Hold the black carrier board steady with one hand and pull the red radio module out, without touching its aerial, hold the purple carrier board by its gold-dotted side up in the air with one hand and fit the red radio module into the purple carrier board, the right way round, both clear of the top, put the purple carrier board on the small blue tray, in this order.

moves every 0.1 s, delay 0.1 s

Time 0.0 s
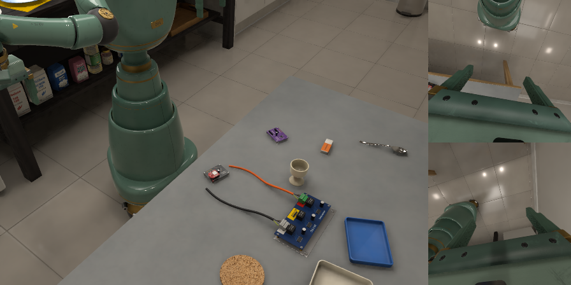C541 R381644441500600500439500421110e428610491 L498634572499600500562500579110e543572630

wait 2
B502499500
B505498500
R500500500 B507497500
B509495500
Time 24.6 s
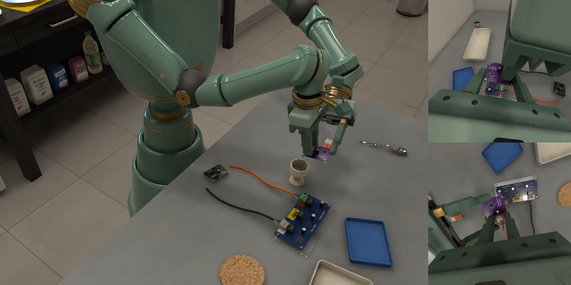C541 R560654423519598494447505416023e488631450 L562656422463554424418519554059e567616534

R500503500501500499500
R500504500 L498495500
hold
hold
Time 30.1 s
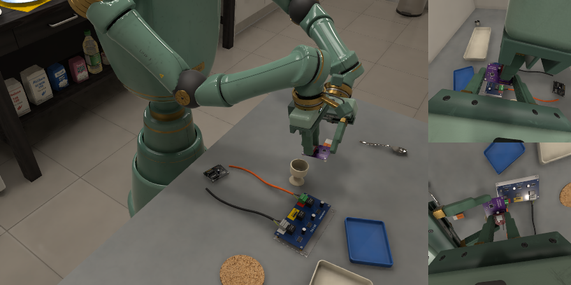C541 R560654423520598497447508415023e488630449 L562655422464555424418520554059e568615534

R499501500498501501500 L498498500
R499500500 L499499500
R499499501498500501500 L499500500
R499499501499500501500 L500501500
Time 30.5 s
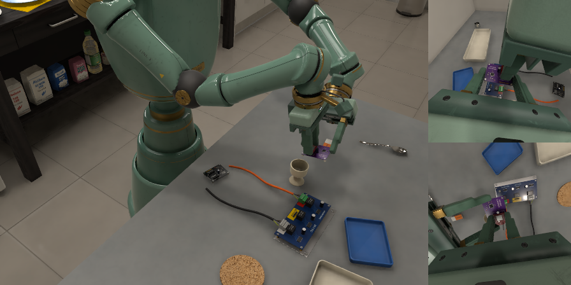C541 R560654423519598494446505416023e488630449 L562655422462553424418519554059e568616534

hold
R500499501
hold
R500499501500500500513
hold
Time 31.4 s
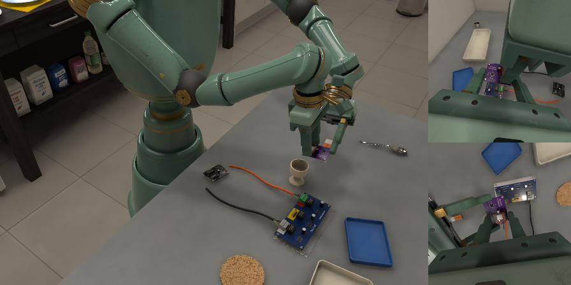C541 R560654423518598493446504416036e488630449 L562656422462553424418519554059e567616534

R498493500 L500504501
R497488501 L500507501501500502500
R497484502 L501509501502500505500
R497484502 L501510502502500509500
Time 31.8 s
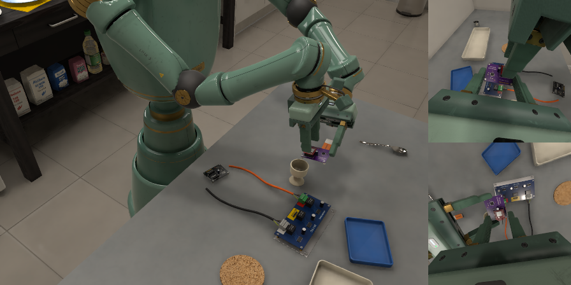C541 R559650423518598493446504416036e488630447 L562658422461553425418517554059e567617534

R497487501 L500510504503500511500
R498491500 L500507504503500509500
R499495500 L500504502502500506500
L499502501
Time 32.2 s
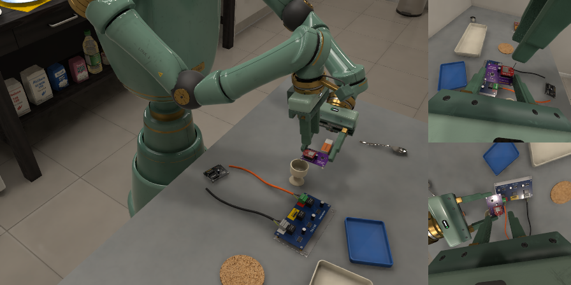C541 R558645423518598493446504416036e488628444 L562662423454550426416503555059e563619531

L499501501501500501500
hold
L500499500
hold
hold
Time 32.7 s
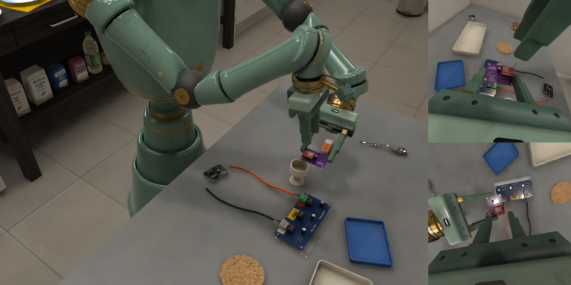C541 R558645423518598493446504416036e488627444 L562662423453550427416501555059e563619530

L501499501
L502499503 B501500498
L502500504500499500500 B501500496
L503500504 B501499495
L503499506500499500500 B501499494
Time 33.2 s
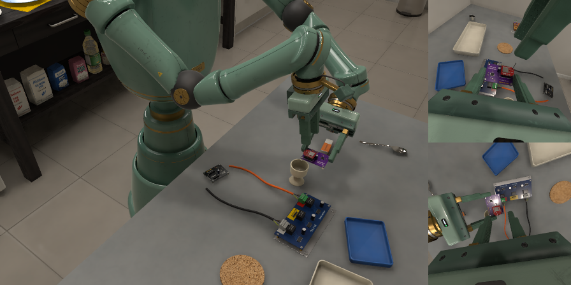C541 R558645422518598493446504416036e488627443 L563662423453550427416501555059e564619530

L504499507500498500500 B501500493
L505500509 B501500491
L506500510499498500500 B502499490
L507500510500498500500 B502499488
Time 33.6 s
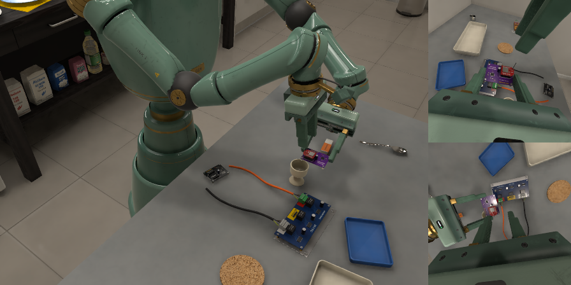C541 R556645420518598493444504417036e486627442 L562662424453550427416501555059e566620531

L508500511500498500500 B502499487
L509499513500497500500 B502499486
L509499514500497500500 B503499485
L510499514500497500500 B503499484
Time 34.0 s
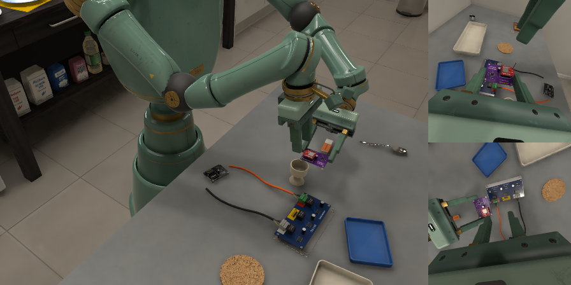C541 R552645415517598492441504419036e483627441 L563662424453550427416501554059e570621533

L511500515500497501500 B503498483
L511500516500497501500e510498520 B503498482
L511499517500496500500 B503499481
L513499518500496500500 B503499480
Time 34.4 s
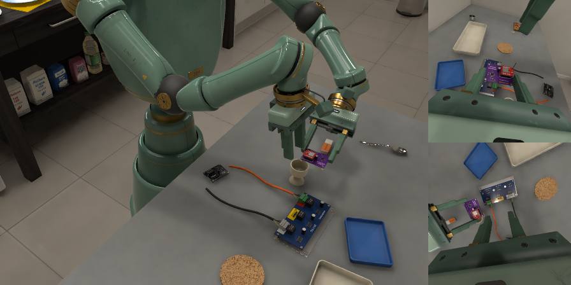C541 R546645409517598491437504423036e479627438 L562662423453550427416501555059e574621534

L514499519499496500500 B504498479
L513499519499496500500 B504498478
L513500520500496500500 B504498477
L514499521500496500500 B504498477
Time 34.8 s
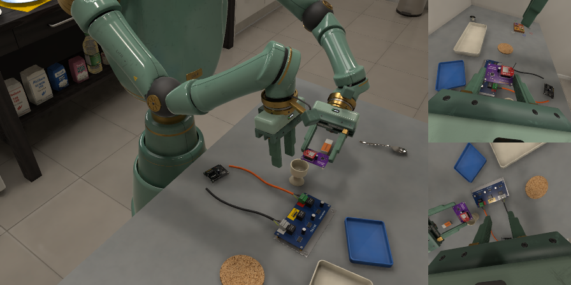C541 R539645403516598490432504427036e474627436 L563662423453549427416501554059e580621535

R500499501 L515499521500496500500 B504498477
L514500521500495500500 B504498476
L515500521500495500500 B504498476
L515500522500496500500 B504498475
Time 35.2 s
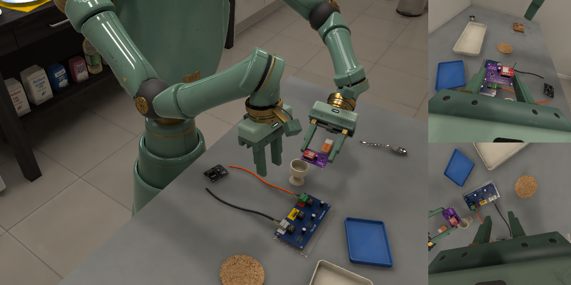C541 R531645396516598489427504432036e468627433 L562662423453550427416502554059e584620535

L515500523500496501500 B504498475
L515499522500495501500 B504498475
L516499522500495500500 B505498475
L515499522500495500500 B505498475
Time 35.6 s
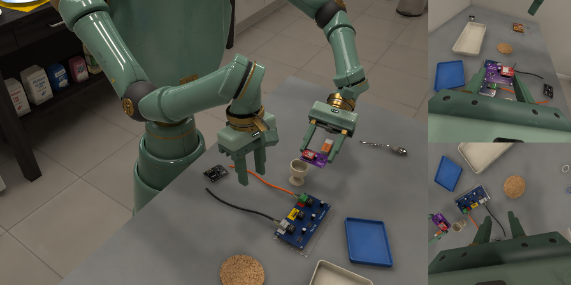C541 R521645389515598488422504437036e461627431 L562662423453549427416501555059e589619535

L515500522500495500500 B504498475
L515500522500496500500 B504498475
L515499522500496500500 B504498476
L515499521500495500500 B504499476
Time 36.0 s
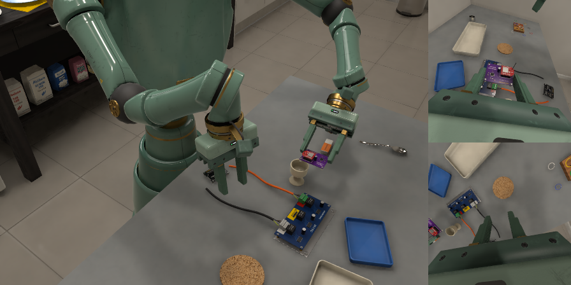C541 R511645383514598487418504443036e455627430 L562662423453550427416501555059e593616534

L515500521500495500500 B504499476
L514500521500496500500 B504498477
L513500520500496500500 B504498478
L513499519499496500500 B504498478
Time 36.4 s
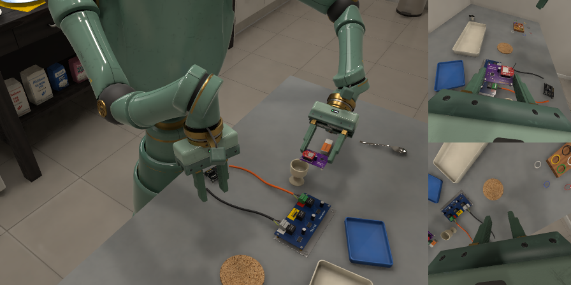C541 R502645378513598486414504449036e449627429 L562662423453550427416501555059e596613532

L514499518500496500500 B504498478
L513499518500496500500 B503498480
L512500517500496500500 B503499481
L511500517500497500500 B503499481
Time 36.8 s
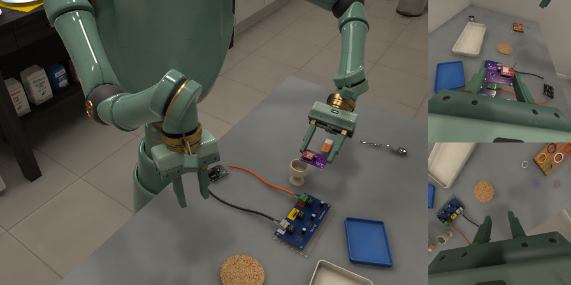C541 R493645374512598485411504455036e443627428 L562662423453550427416501555059e598609531

L511499516500497500500 B503499482
L510500514500497501500 B503498483
L510499513500497501500 B503498484
L508499513500497500500 B503499486
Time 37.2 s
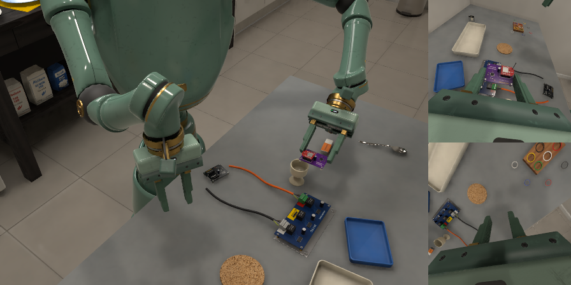C541 R485645372511598485408504460036e438627428 L562662423453550427416501555059e599605529

L508500512 B502499487
L508500510499498500500 B502499488
L506499509500498500500 B502499489
L505499508500498500500 B502500490
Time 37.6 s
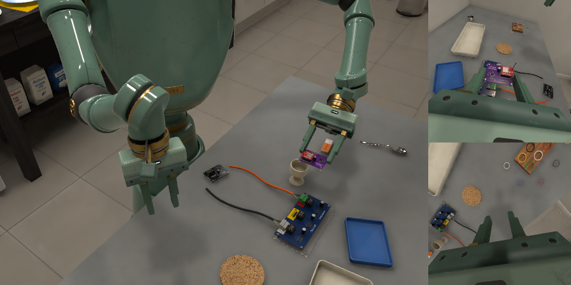C541 R479645370510598484407504464036e434627428 L562662423452549427417501555059e600603527

L505500507500498500500 B501500492
L505500507 B501499494
L503499505500499500500 B501499495
L501500503 B501500496
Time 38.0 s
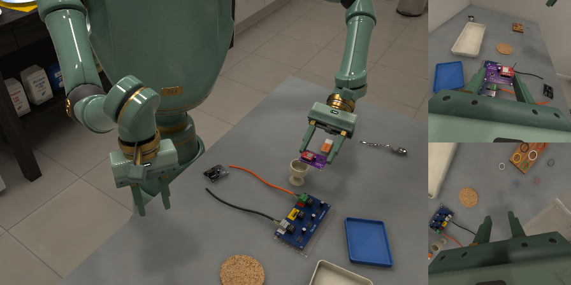C541 R475645369510598484406504466036e432627428 L562662423453550427417501555059e601600526

L501500502 B500500497
hold
hold
hold
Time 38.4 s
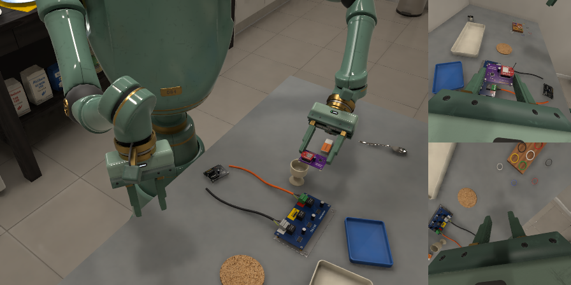C541 R474645368510598484406504467036e431627428 L562662423452550428417501555059e601600525

hold
hold
L500499501
hold
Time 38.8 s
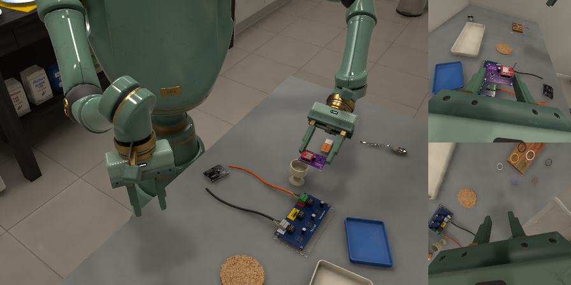C541 R474645368510598484406504467036e431627428 L562662423452550427417501555059e601600525

hold
L505503495501497499500
L511508488501494499500
L520515479502490498500
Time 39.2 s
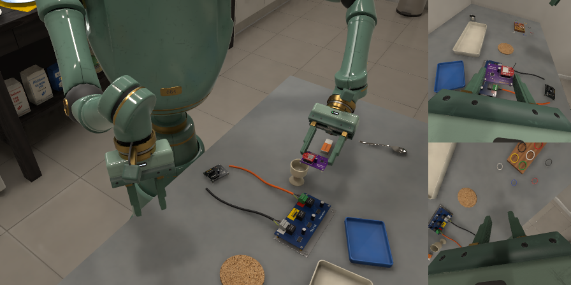C541 R474645369510598484406504467036e431627428 L563663421455551427415501553059e601600525

L528521472503486497500
L533524467502484498500
L536525465501484498500
L537525464500485499500
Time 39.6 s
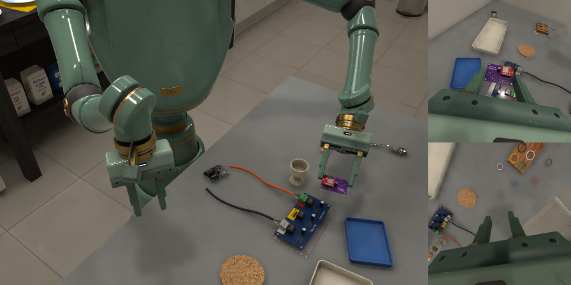C541 R474645368510598484406504467036e431627428 L575672409471554421407502536059e600605516

L537524464498487500500
L533525468497489501500
L528525473497490501500
L520524482497493501500
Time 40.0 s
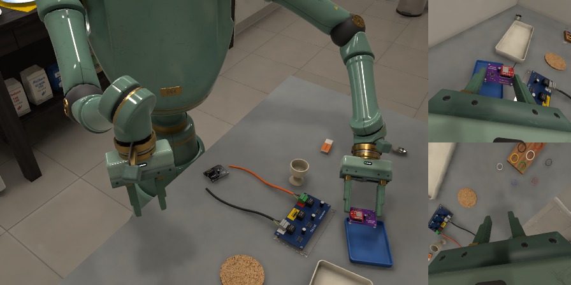C541 R474645368510598484406504467036e431627428 L589683394484552416402501519059e593618505

L511521491498496501500
L505516498
L502510500
L500506501
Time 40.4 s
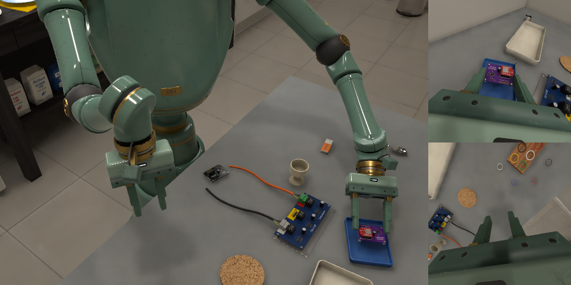C541 R474645368510598484406504467036e431627428 L593691390488549414401501514059e584630500

L500502501500499500500
hold
L500499501
hold
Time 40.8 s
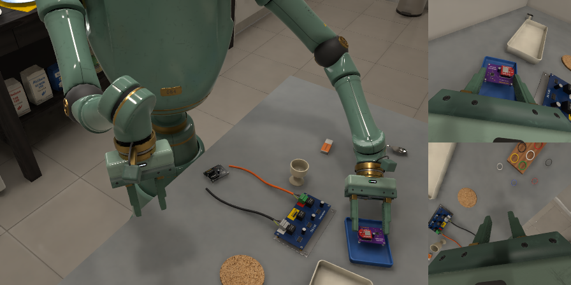C541 R474645368510598484406504467036e431627428 L593692390489550414401501514059e583631500

L499501500
L499503500
L499505500
L499505501
L499505500
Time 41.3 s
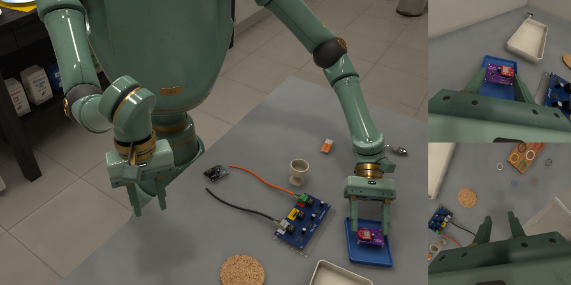C541 R474645368510598484406504467036e431627428 L593694390488550414401501514059e582632499

L500504500
L500505500
L500505501
L500505501
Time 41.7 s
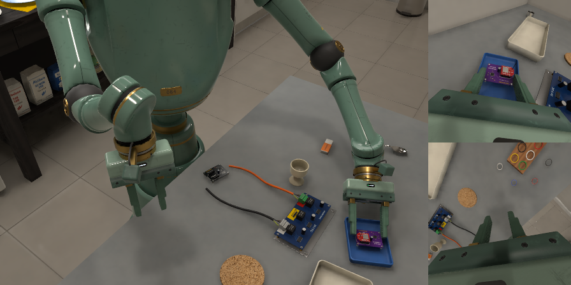C541 R474645368510598484406504467036e431627428 L593696390488550414401501514059e580634498

L500505501
L499505500
L500504500
L500499501
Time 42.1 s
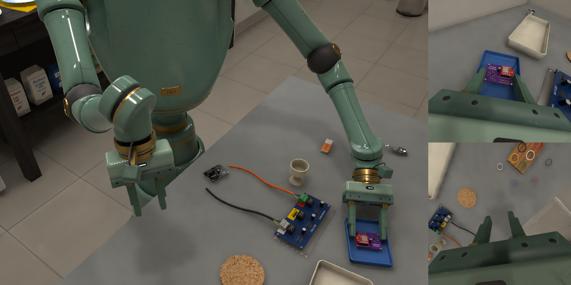C541 R474645369510598484406504467036e431627428 L593698390488549414401500514059e579636497

hold
hold
hold
hold
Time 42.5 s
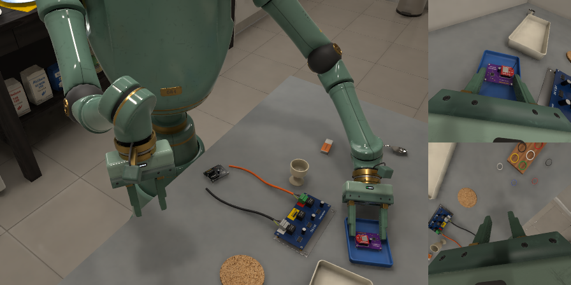C541 R474645368510598484406504467036e431627428 L593698390488550414401501514059e579635498

hold
L500500500500500500510
L500500500500500500505
hold
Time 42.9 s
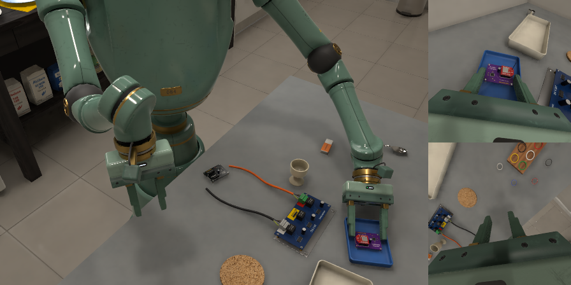C541 R474645368510598484406504467036e431627428 L593698390489550414401501514069e579635498

hold
L500498501
L500496503
L501492506
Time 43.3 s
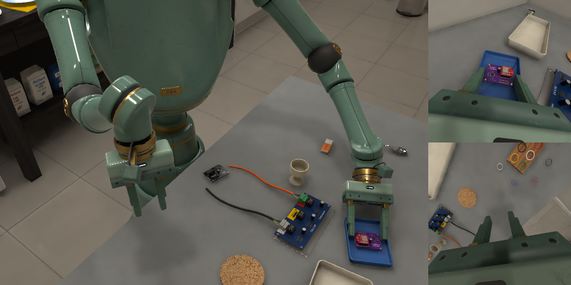C541 R474645368510598484406504467036e431627428 L593697390489550414401500513064e579635498

L501487510
L502481513
L502474516
L502470517500501500521
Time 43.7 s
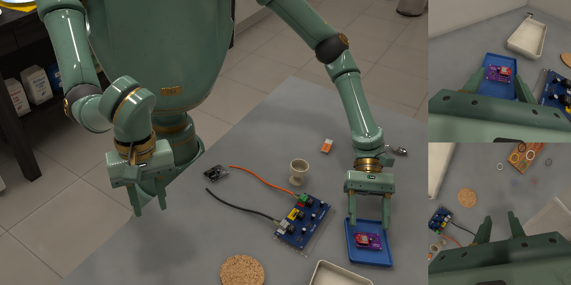C541 R474645368510598484406504467036e431627428 L594691395489550414401501513064e585631504

L502466518
L501468516
L500476512
L500485507
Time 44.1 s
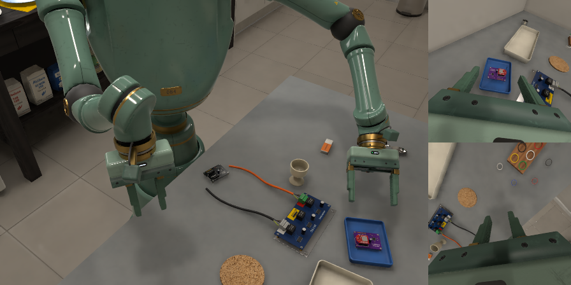C541 R474645368510598484406504467036e431627428 L595678402488550414401501514085e595617512

L500492502
hold
hold
hold
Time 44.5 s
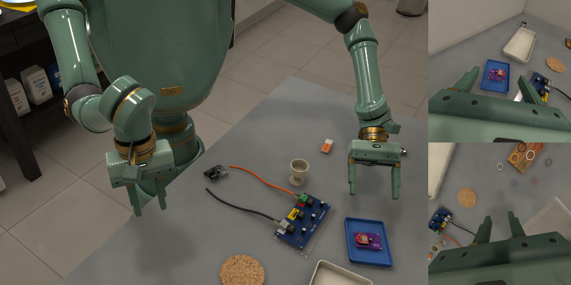C541 R474645368510598484406504467036e431627428 L595675403488550414401501514085e597613514

hold
hold
hold
hold
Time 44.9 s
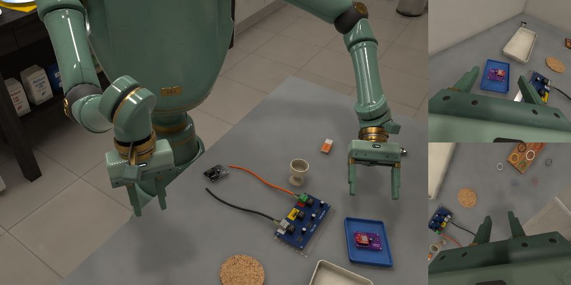C541 R474645368510598484406504467036e431627428 L595675403488550414401501514085e597613514

hold
hold
hold
hold
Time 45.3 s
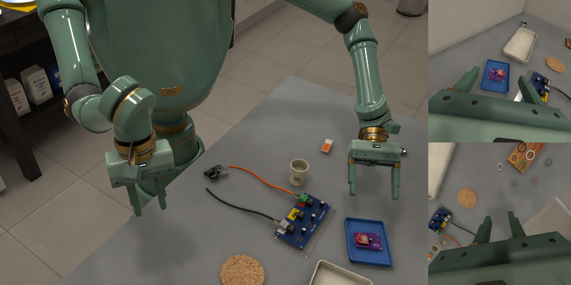C541 R474645368510598484406504467036e431627428 L595675403488550414401501514085e597613514

done
